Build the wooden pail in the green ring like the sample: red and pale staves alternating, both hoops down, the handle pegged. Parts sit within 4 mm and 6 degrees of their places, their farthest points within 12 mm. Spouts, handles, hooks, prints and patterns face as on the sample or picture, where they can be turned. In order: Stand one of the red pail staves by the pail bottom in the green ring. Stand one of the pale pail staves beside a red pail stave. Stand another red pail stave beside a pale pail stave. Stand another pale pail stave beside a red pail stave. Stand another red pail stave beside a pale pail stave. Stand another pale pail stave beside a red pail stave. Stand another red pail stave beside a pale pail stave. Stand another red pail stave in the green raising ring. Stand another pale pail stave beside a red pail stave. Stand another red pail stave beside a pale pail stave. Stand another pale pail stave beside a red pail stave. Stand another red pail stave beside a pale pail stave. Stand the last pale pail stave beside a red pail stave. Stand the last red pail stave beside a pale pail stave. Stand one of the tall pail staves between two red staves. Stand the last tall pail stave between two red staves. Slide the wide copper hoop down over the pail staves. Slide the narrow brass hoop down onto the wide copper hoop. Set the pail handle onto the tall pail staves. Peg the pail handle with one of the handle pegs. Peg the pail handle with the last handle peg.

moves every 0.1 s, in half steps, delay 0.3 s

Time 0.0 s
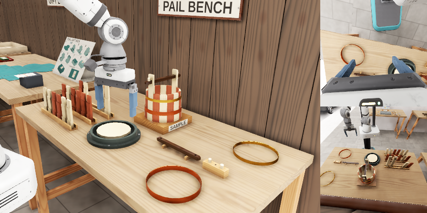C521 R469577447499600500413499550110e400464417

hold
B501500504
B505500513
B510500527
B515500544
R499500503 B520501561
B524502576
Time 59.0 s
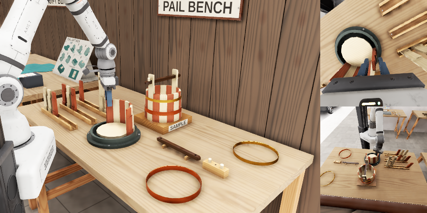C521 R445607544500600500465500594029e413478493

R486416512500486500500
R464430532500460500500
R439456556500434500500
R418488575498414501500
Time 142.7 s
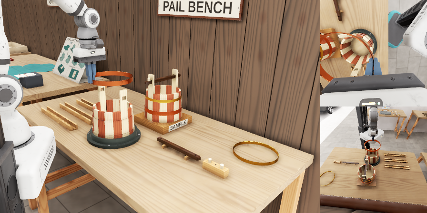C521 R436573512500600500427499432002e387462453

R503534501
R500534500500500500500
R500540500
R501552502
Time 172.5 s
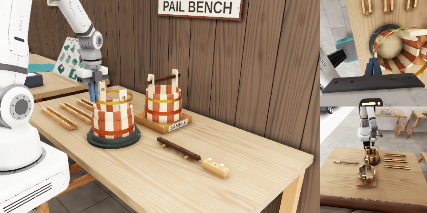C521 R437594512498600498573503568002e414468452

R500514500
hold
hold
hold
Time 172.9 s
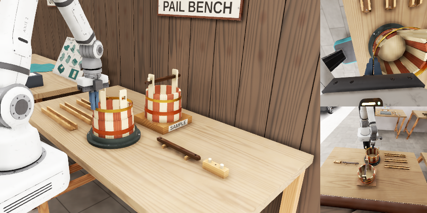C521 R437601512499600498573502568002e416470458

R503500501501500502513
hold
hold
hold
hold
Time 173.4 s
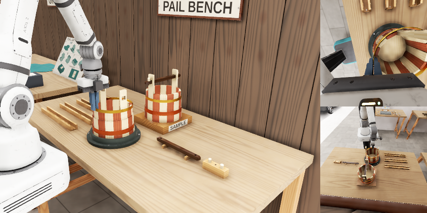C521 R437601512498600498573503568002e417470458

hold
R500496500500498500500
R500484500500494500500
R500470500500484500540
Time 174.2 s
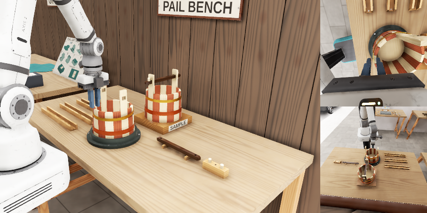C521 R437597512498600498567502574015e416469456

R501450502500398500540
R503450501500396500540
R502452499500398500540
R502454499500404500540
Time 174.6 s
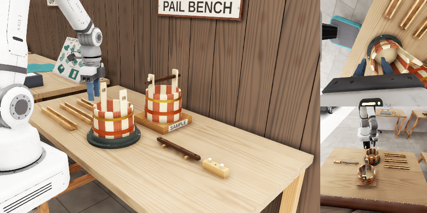C521 R438588512499600499512501599048e413467450

R501464502500426500538
R501478502500450500500
R500488500500474500500
hold
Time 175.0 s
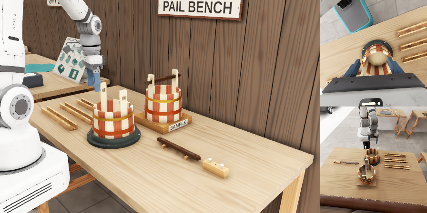C521 R438578512500600500445500583084e411465443

hold
hold
R504498509497518499460
R507494522494540499460
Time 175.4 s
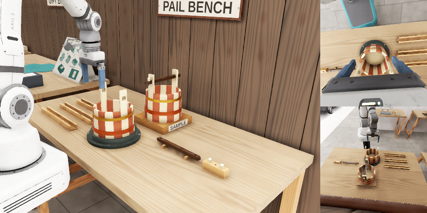C521 R438576513500600500432500573109e410464442

R514490539489566498460
R519488550485588496460
R523486555484600491462
R524486556484604487500
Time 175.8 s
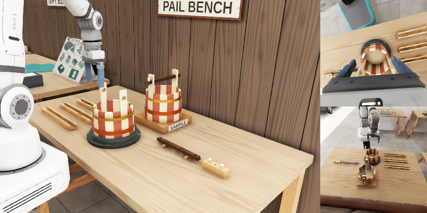C521 R439575516500600497447503585103e411465444

R521484556483604482500
R522484558484604480500
R522484558484604477500
R522484558485602474500
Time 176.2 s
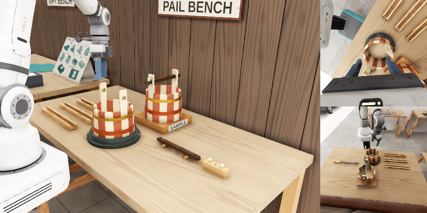C521 R443572527500599484515516598067e415470457

R522484558485600471500
R521488556486598468500
R519500545487582470500
R514520534490564475500
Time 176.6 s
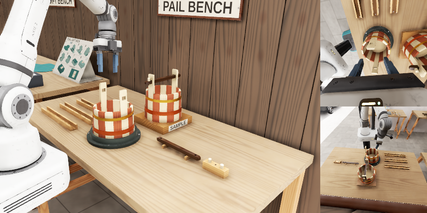C521 R448569539501596471579517559060e419477472

R507556522494538485500
R505592511497518492500
R502616503498506497500
R500620500
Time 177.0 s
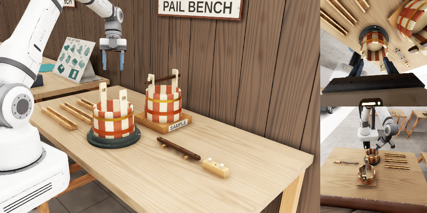C521 R451571548501593462600502508060e423487485

R499598498
R500566500
R500532500
hold
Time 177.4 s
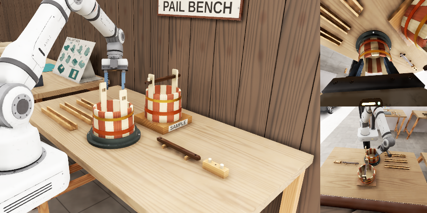C521 R452594549501592461600500503060e426495493

hold
hold
hold
hold
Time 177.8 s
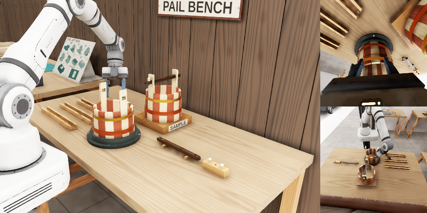C521 R452600549501592461600500503060e427499495

R502508492
R503520483
R503528483
R502528492
R498528501
R496526505
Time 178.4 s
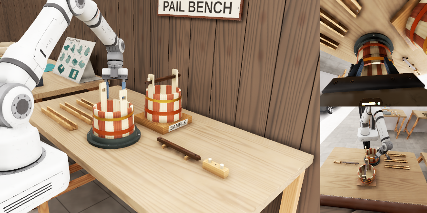C521 R452602547501592461600500503060e427499495

R495534503
R498532501
R500520493
R500520493
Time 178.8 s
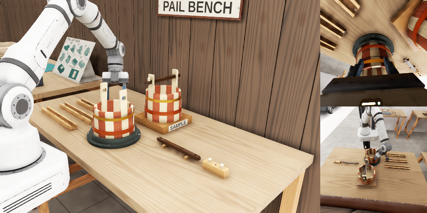C521 R452606547501592461600500504060e427500497

hold
hold
R499506496
R501492497
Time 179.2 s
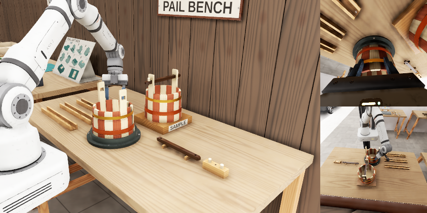C521 R452608548502592461600500504060e427502498

R499470503
R498448508
R498446508
R499460506
R499478503
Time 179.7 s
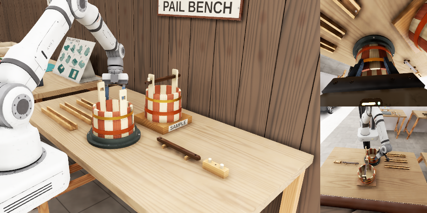C521 R452606548501592461600500504060e427501497

hold
hold
hold
R501478497502500499468
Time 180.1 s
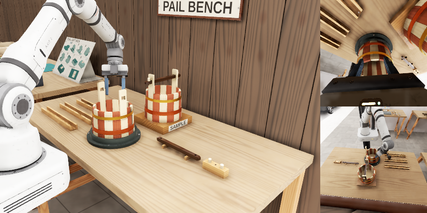C521 R452597549501592461600500503060e426498495

R499452498
R499418498
R500400500499498503500
R503406493500488507500
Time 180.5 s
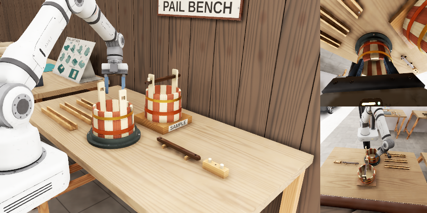C521 R452594549502592462600500503055e426497494

R507428486501472512500
R512460478503450522500
R517484472504430531500
R521498464505416535500
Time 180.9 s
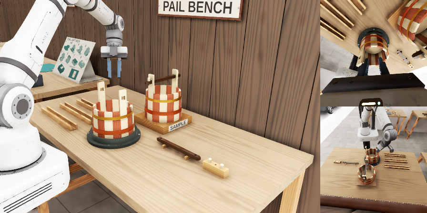C521 R452576548501593462600503509028e424491488

R522500461506410537500
R521500459509406538500
R522500461509404538500
R522500461509404535500
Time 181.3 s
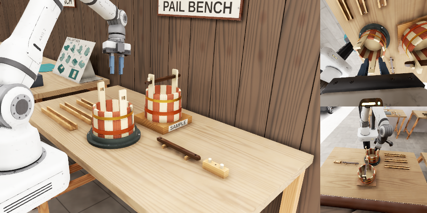C521 R455573542499594466579522557028e425485482

R520502462511404534500
R522502461511404534500
R522500461511402531500
R522500461512402528500
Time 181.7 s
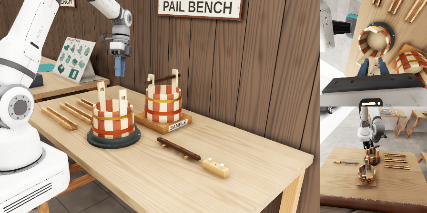C521 R460573534496596471518530594028e426481475

R520502462512404528500
R520504462511408527500
R519510468511418524500
R513530477510438518500
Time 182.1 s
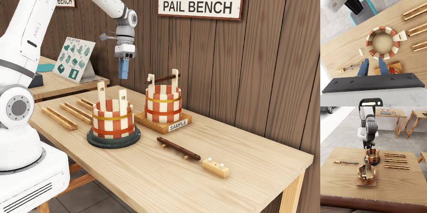C521 R464573526493597476448517584028e427477468

R509558484507458510500
R504588492503478505500
R501602497
R500588500
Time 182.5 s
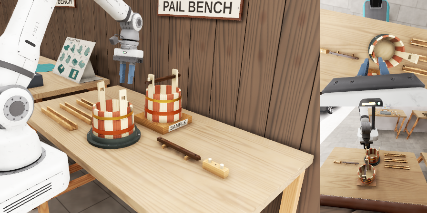C521 R468577520490597479412501547028e429475464

R501560502
R500528500
hold
R500500500
